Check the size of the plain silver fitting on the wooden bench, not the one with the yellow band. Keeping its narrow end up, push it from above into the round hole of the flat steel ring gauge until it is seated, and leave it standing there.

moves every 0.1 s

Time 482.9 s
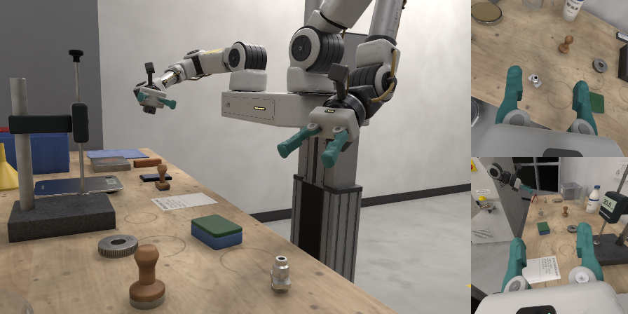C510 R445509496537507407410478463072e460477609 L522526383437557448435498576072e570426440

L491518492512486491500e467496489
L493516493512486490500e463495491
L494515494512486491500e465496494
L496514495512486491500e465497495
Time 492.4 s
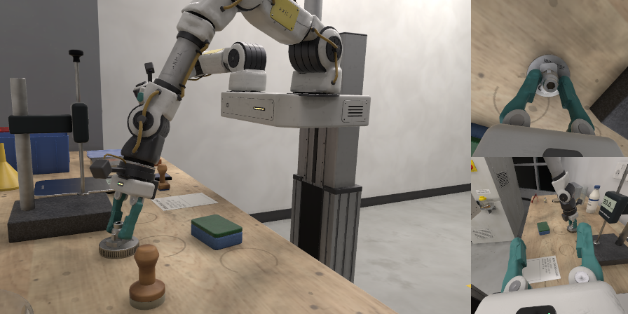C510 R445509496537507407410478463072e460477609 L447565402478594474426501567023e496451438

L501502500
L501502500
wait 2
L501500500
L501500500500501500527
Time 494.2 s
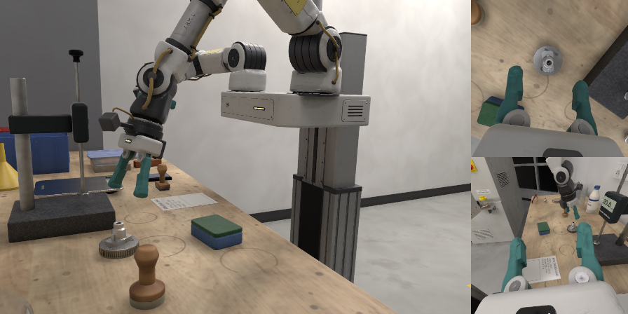C510 R445509496537507407410478462072e460477609 L450544406477594474427501568071e504436442

L510459510
L507472507
L504486503
hold
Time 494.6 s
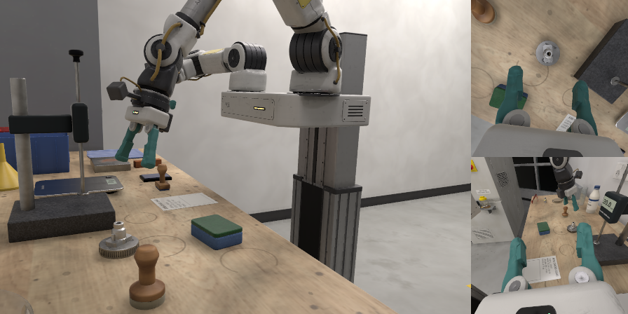C510 R445509496537507407410478462072e460477609 L452534408478594474427501568071e511427445

L501499500
hold
hold
hold
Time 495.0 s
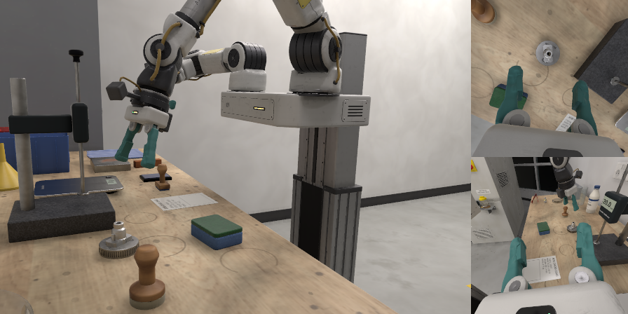C510 R445509496537507407410478463072e460477609 L452534408478594475427501568071e511427445

hold
hold
hold
hold
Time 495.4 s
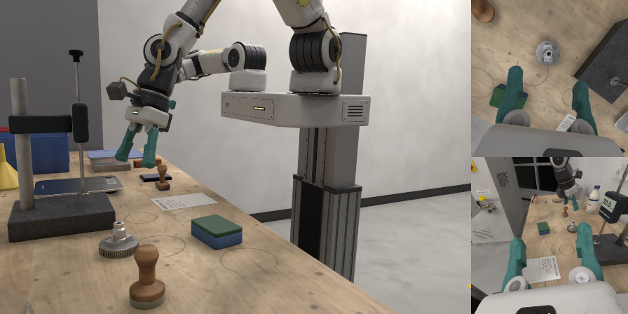C510 R445509496537507407410478463072e460477609 L452535408478594475427501568071e511427445

done
